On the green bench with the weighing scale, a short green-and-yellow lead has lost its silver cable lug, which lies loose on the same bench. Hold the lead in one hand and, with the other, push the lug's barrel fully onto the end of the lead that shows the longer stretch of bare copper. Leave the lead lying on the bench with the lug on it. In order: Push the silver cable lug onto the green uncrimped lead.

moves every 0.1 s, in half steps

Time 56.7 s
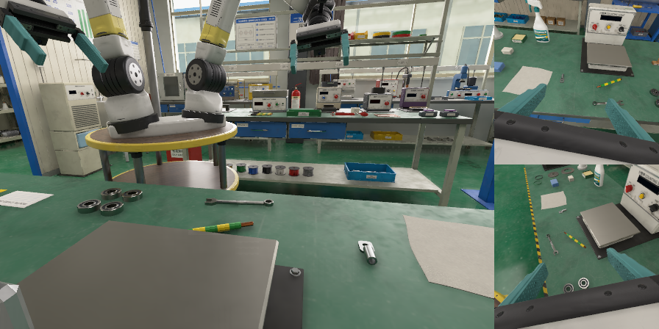C517 R418493383565568466460492409110e382398480 L544494412484561422405513530110e495404508

R499500502 L499498502
R506504499500498500500 L499504494
R515510496500496500500 L499510484
R532524487502492501500 L499524464
R550538480502488501500 L501538446
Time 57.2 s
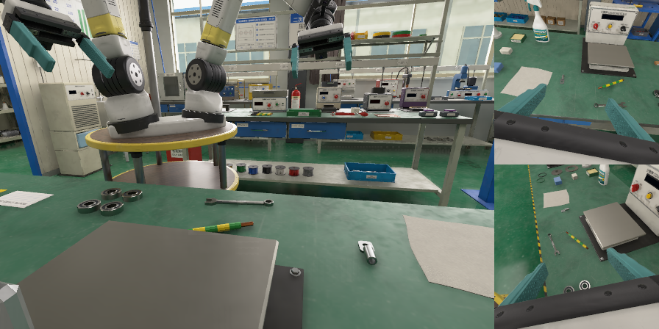C517 R422495381566569468463493407110e381398475 L544497408483561422405512530110e497405505

R566550472502484501500 L502550427
R577556470500482503500 L502554417
R580560470500482503500 L503558412
R581560468502482501500 L503560412
R581560468503480502500 L504560411
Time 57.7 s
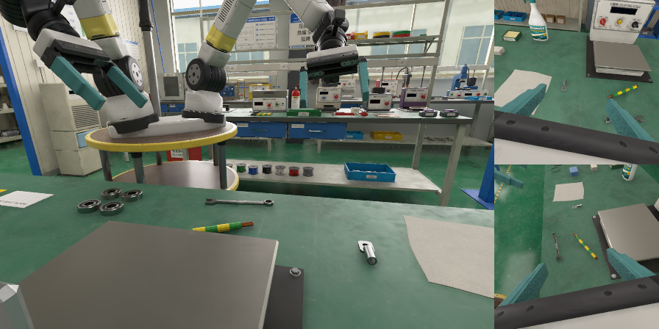C517 R443511373568570481479494402110e383402448 L545512385483561423405512530110e510415488

R581560468503480502500 L504560411
R578558469502482501500 L502556414
R574556471500484503500 L503552420
R574556471500484503500 L503554420
R577558470502482501500 L504556415
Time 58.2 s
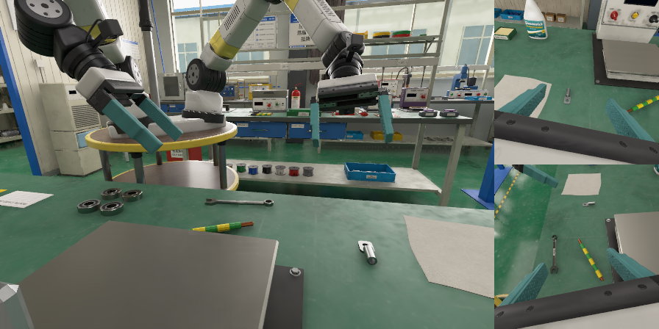C517 R467530363568573496498496400110e391413421 L546530359483561423405512530110e519430470

R576562469502480501500 L504562415500498503500
R572566471502478501500 L503566422501494506500
R562568477503476502500 L503566432501492508500
R549564484502476504500 L502564444503490512500
R536552489500482503500 L502552461503490512500
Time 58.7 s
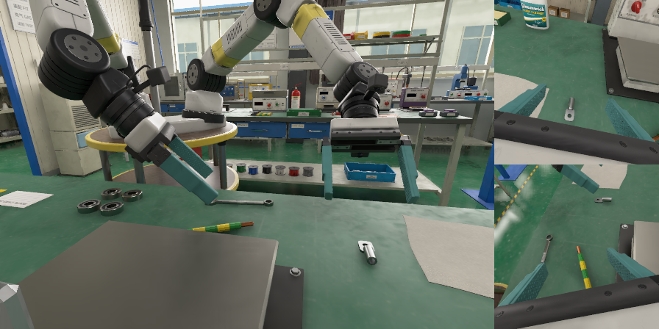C517 R484548356565575513521500402110e406432400 L547549339482562423403503525110e522451452

R520534493500488500500 L500534477501492508500
R510518497500494500500 L500516490499496504500
L500504497
hold
R499498502500500500500
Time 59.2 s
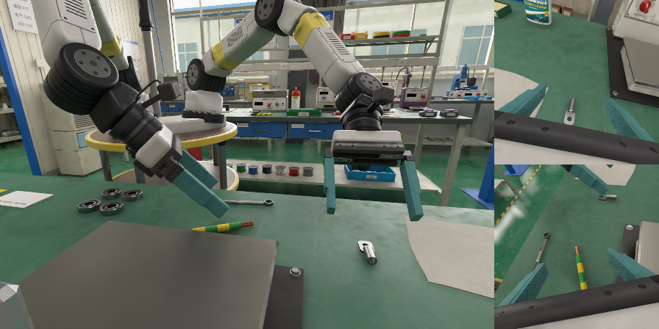C517 R486552355565575516525500403110e409437397 L547552337482561423403500522110e522456449

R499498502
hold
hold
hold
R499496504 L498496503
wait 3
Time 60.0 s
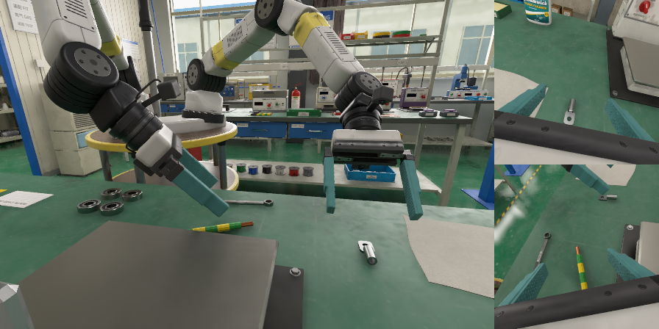C517 R486551355564575516525500403110e409437397 L547552337482561423403500522110e522456449

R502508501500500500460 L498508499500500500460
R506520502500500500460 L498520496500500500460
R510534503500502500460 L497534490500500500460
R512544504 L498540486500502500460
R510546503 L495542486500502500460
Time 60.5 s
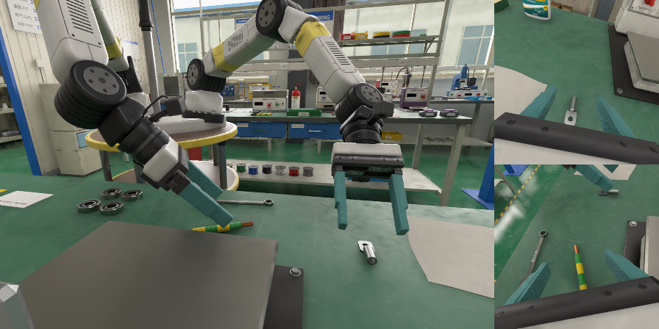C517 R489558356565575516524500403089e411442394 L547559335482561423403500523066e523462447

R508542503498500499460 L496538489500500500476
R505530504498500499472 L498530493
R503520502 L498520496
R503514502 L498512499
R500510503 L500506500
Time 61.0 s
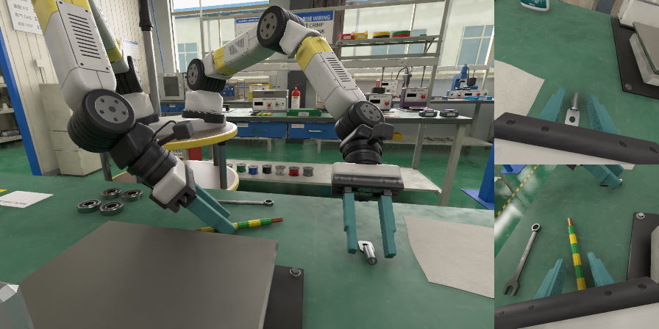C517 R490567356565574516524500403042e412448390 L547567332482561423403500523042e524469444

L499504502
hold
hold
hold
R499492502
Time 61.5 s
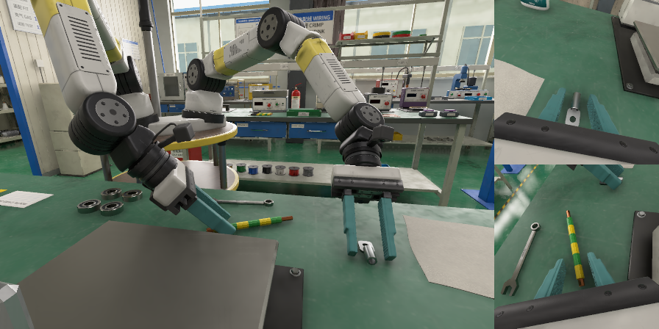C517 R490567356565574516524500403042e412448390 L547567332482561423403500523042e524470444

R499484502500500500540
R497472500500500500540
R493458500500500500540
R486446499500500500540
R481440498500500500540
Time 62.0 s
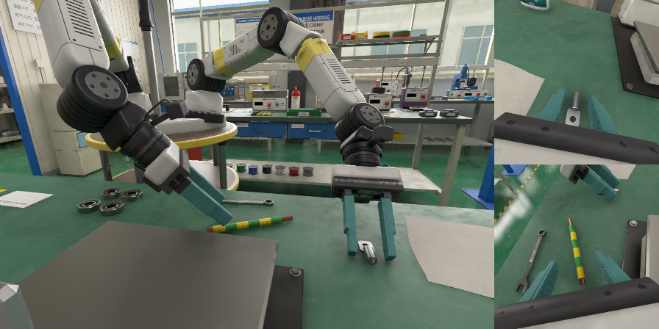C517 R489558355565574516524500403070e410442394 L547567332482561423403500523042e524470444

R483452500500500500520
R490470500
R496488502
R499496502
R499498502
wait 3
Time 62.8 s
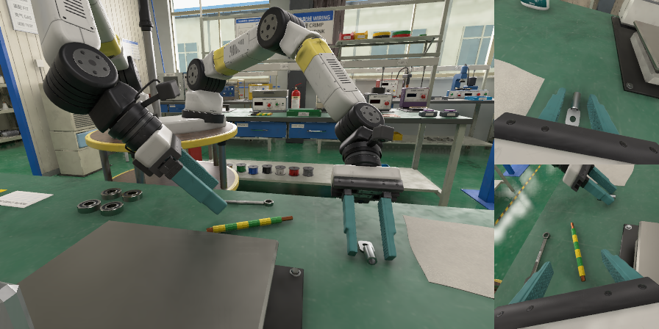C517 R486551355565575516524500403090e409437397 L547567332482561423403500523042e524470444

R512502504500500500460
R527504508500500500460
R550508513500500500460
R567514518
R574520521500500500474
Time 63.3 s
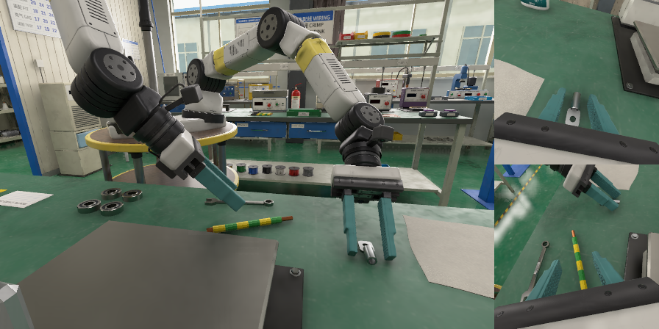C517 R496554357565574516524500403050e415440396 L547567332482561423403500523042e524470444

R570522517
R553528512500500500500
R536534509
R518534506
R508530503
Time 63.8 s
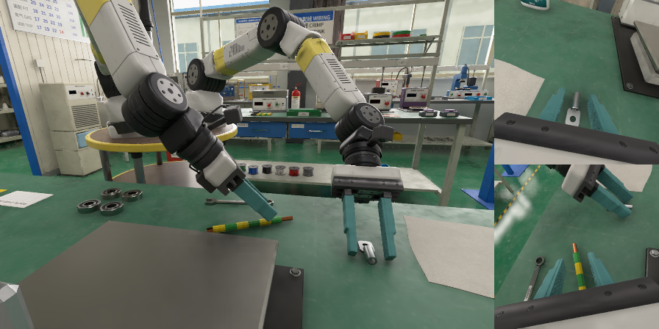C517 R509562360564575517524500403042e423447394 L547567332482561423403500523042e524470444

R503524502
R502518504
R500512503
R499508502
hold
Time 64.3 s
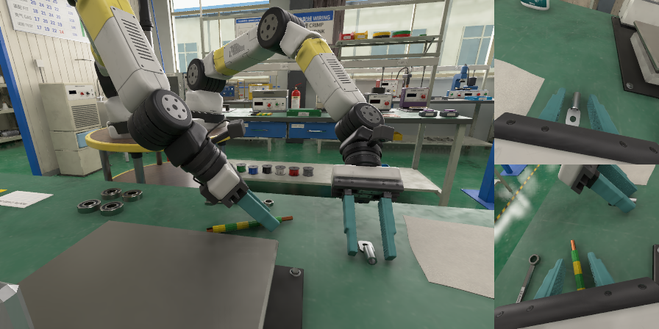C517 R510567360565575516524500403042e424451392 L547567332482561423403500523042e524470444

hold
R499498502
hold
R499498502500500500460 L499498502500500500460
R499498502500500500460 L499498502500500500460
R499498502500500500460 L498498503500500500460
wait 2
R499498502500500500474 L499498502500500500473
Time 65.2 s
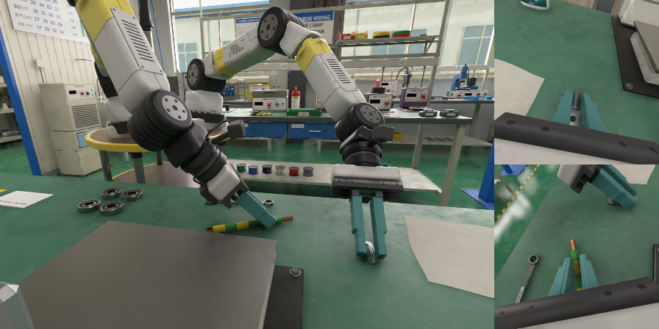C517 R510567360565575516524500403012e424451392 L547567332482561423403500523013e524470444

hold
hold
L498496503
R499492502 L498490503
R499484502498498499500 L498482506498502499500
R500470503498494499500 L496470519498508499500
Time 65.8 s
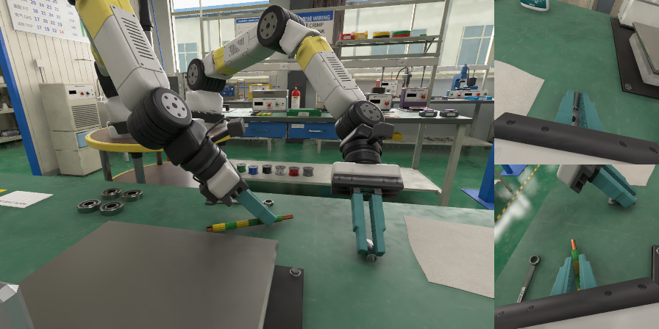C517 R510566360565574516525500403011e424450392 L546566332481561423403500524013e524468445

R505458504500488500500 L494460535500512500500
R508450503500482500500 L490456557502520501500
R512448501500476500500 L487454578500528500500
R514456501500472500500 L486462589500532500500
R516466505500470500500 L484472595500532503500e514472531
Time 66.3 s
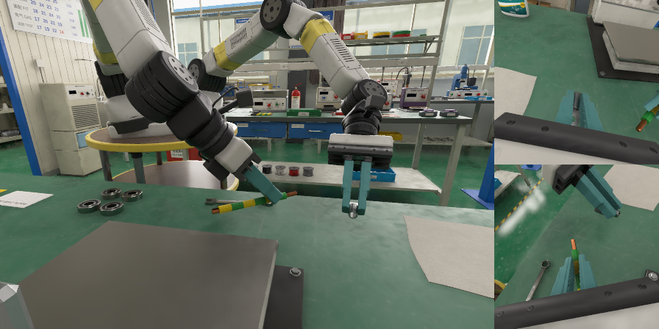C517 R513554361560574528542500409011e428448395 L544555349467561428409501542013e527456454

R518476509500472500500 L482478604500534503500
R520484513500474500500 L481478608500536500500
R521490516500480500500 L478482596500536500500
R520496517500484500500 L474488578502534501500
R515500514498490499500 L471494548502530501500
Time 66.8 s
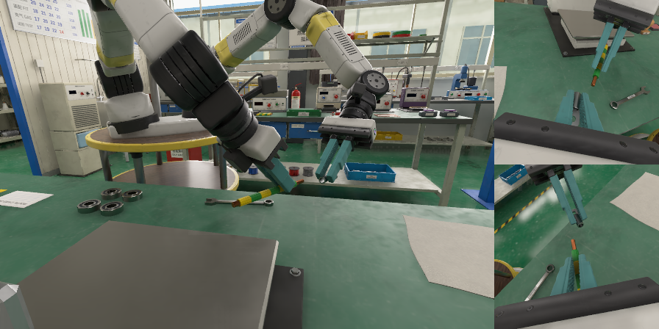C517 R519550364552575541561500421011e435454395 L538550374446561442427500568013e530449462

R509502512 L473498522500524500500
R505498506500498500500 L476500505500516500500
R500496503 L484500498500510500500
L491500496
hold
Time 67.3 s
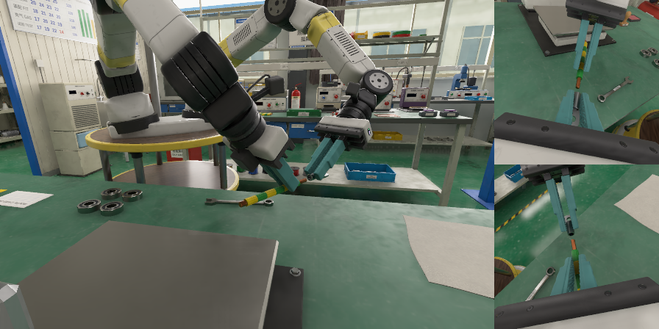C517 R520551365551575542563500423011e436455395 L534550376439561450437500578013e529451460

hold
hold
L499498502
hold
R497500500
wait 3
L496498499
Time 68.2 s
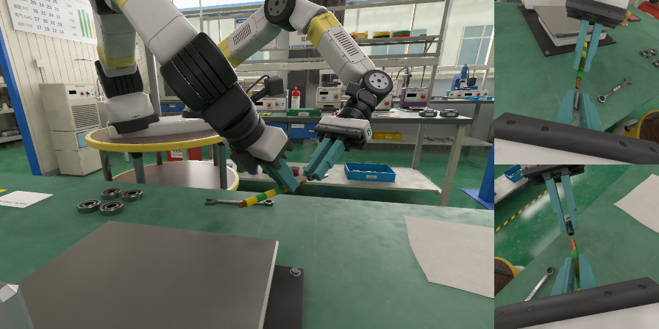C517 R520551365552575542563500422011e436455395 L534550376439561450437500577013e529451460

L492500497
L489500492
L487500490
L488500493
L491500496
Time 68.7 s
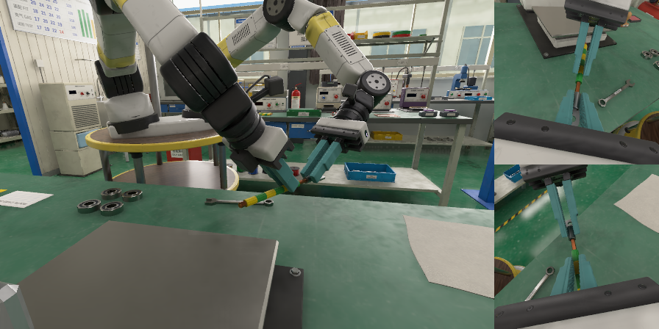C517 R520551365551575542563500422011e436455395 L531551374439561450437500578013e529452459

L492498497
L494498498
hold
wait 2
L494498498
L489498494
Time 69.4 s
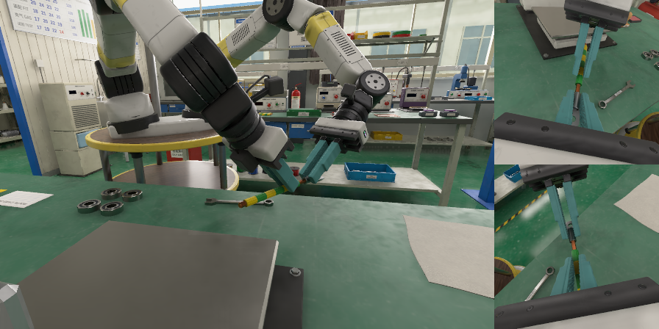C517 R520551365552575542563500422011e436455395 L530551373439561450437500577013e528451459

L481498488
L476498485
L476498485
L481498486
L481498486
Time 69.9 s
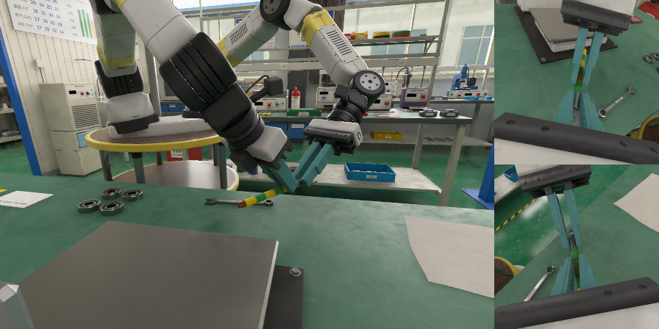C517 R520551364551575542563500422011e436455395 L526551369439562450437500577013e526451457

R501496506 L475496484
L473496482
L475496484
L478496486
hold
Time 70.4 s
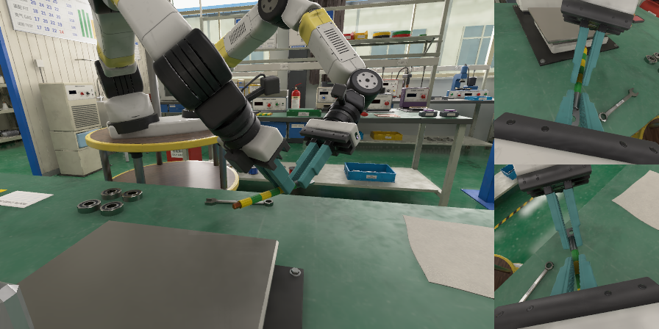C517 R518551363551576541563500422011e435454395 L524551368440563451437500577013e525451456

hold
L485496494
L491496498
L501498506
L507498510
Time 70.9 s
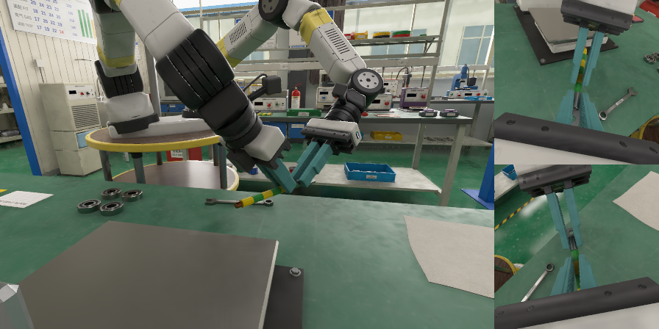C517 R519551364551576541563500422011e436454395 L525551369439562450437500577013e526451457

L510498513
L510498510
L507500508
hold
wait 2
L499498502
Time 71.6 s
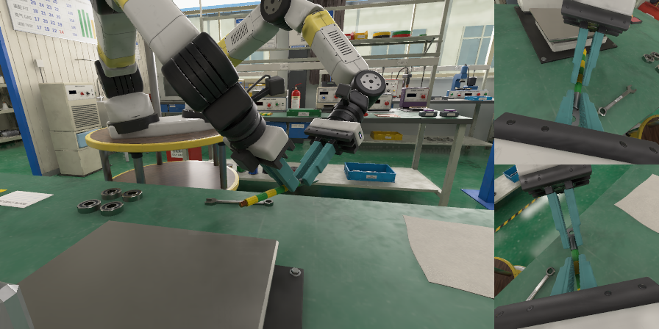C517 R521551365551575542563500422011e436455395 L527551370439561450437500577013e527451457

L497498498500500500529
hold
hold
hold
hold
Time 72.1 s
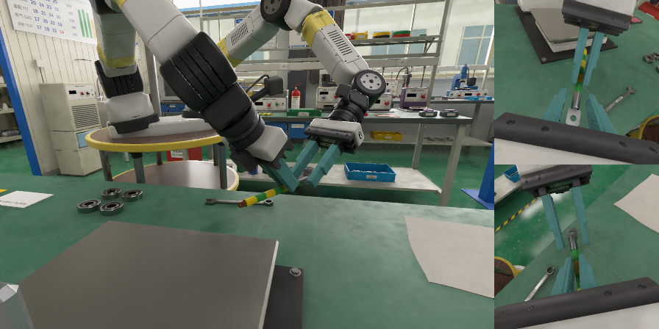C517 R520551365551575542563500422011e436455395 L526551370439561450437500577042e527451457

hold
L498498503
L502490507
R499500502 L510480510500500500540
R499510502 L522468521501500498540
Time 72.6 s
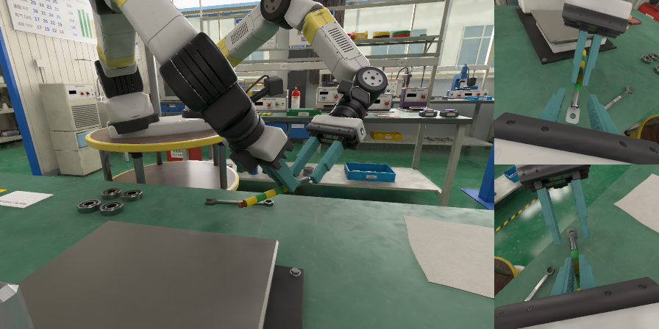C517 R520551365551575542563500422011e436455395 L528548371439561450437500577042e527450458

R499522502 L530454533500500500540
R499538504 L537442548500500500540
R499552504 L541438558500500500540
R499550502 L542442561500500500540
R499540502 L534450558500502500529
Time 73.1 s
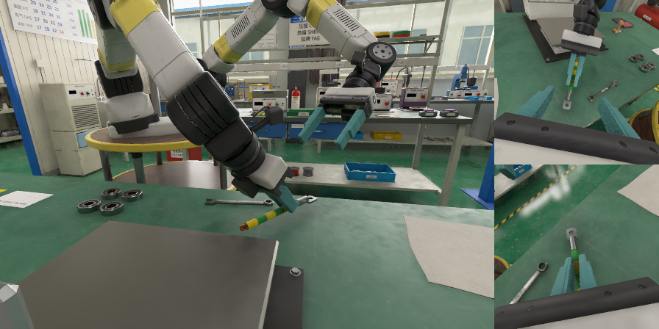C517 R520563365551575542563500423011e437462393 L539533385439562450436500577082e527441468

R499528502 L525462544
R496520502 L516476529
R497510500 L505488514
R497506500
L497498500
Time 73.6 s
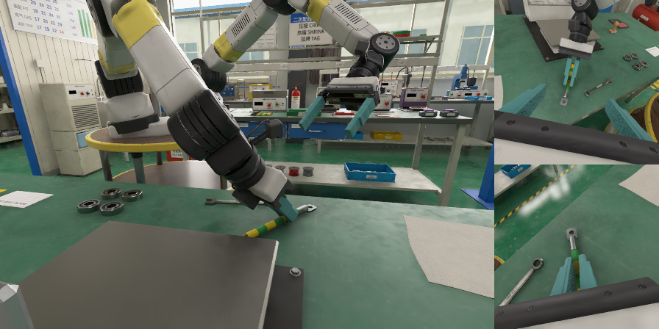C517 R520567365551575542563500422011e438465392 L542529390439562450437500578109e528438472

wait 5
L496498499
hold
hold
hold
R499498502500500500531
hold
hold
hold
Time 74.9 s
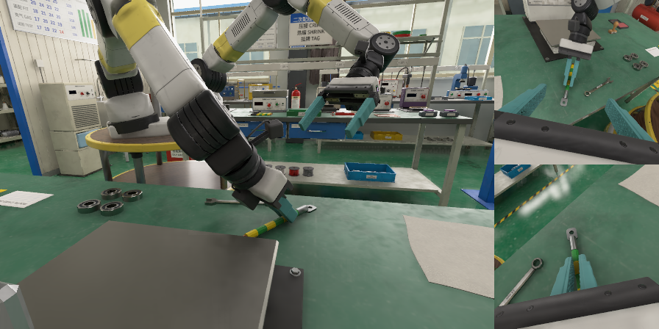C517 R520567365551575542563500422011e438465391 L542529390439561450437500578109e528438472

hold
hold
hold
hold
R497494500
R496484499
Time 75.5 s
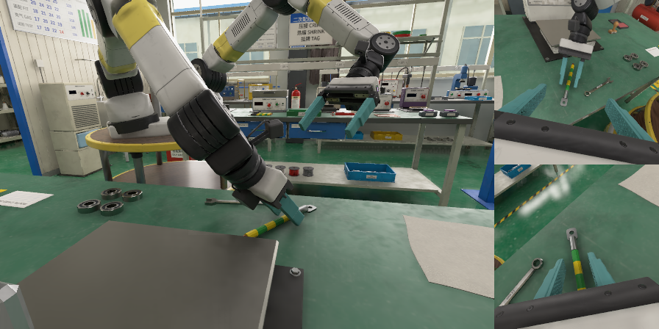C517 R520567365551575542563500422042e438465392 L542529390439561450437500578109e528438472

R493468500500500500540
R490450497500500500540
R486434492500500500540
R482422487500500500540
R481416486500500500540
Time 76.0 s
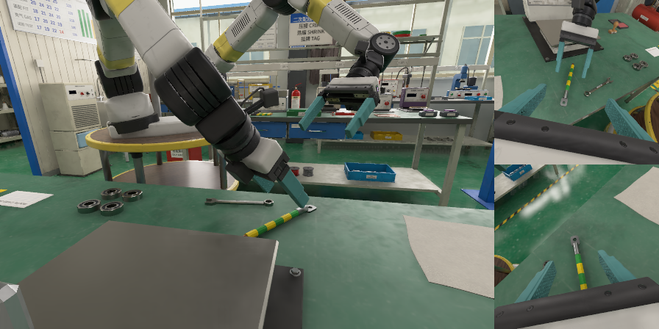C517 R518553363551575542563500422082e435456394 L542529390439561450437500578109e528438472

R480418487500500500528
R481430488
R486450492
R492472497
hold
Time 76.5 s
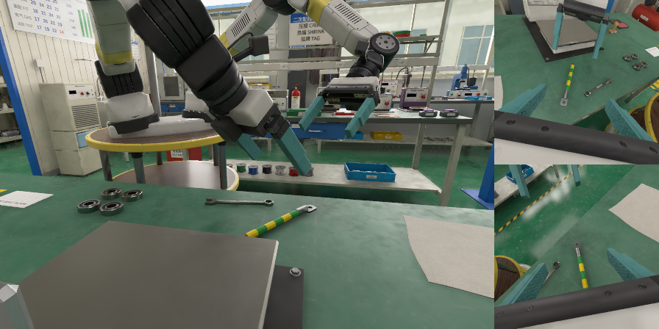C517 R514537360551575542563500422110e431448396 L542529390439561450437500578109e528438472

hold
hold
hold
hold
hold
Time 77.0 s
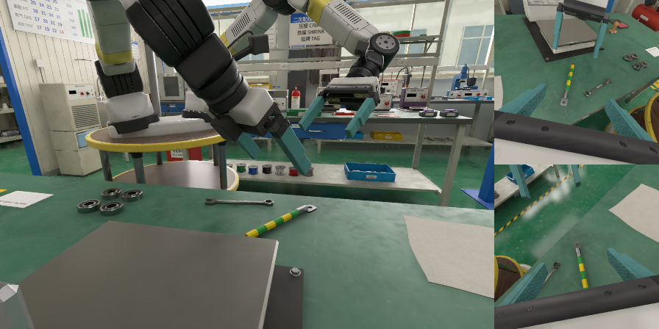C517 R514537360551575542563500422110e431448396 L542529390439561450437500578109e528438472

hold
hold
hold
hold
hold
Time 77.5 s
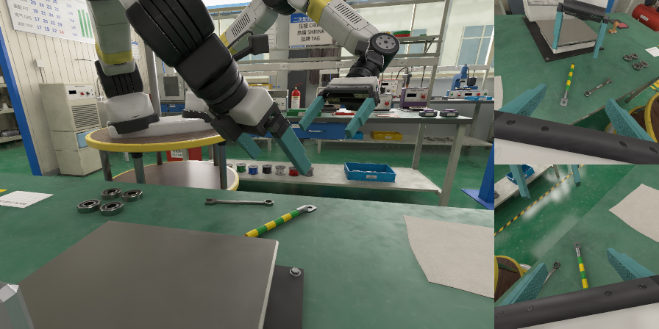C517 R514537360551575542563500422110e431448396 L542529390439561450437500578109e528438472

done
